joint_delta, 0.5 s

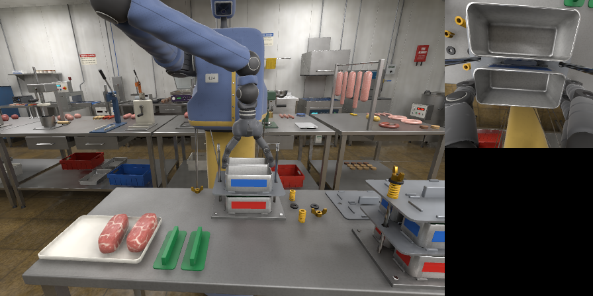R joints 106 2 -109 127 -66 1 -62, 449 135 157, 0 1 -100, 8 -100 -1, 152, tips 0 -91 176, 15 89 177, -15 89 177. Torso joints 794. Base. Camera 1257 167 485, -94 -15 -31, -15 99 -2

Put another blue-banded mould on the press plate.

R514503515504492521505500t500494497i500506498m500506498 B500500500
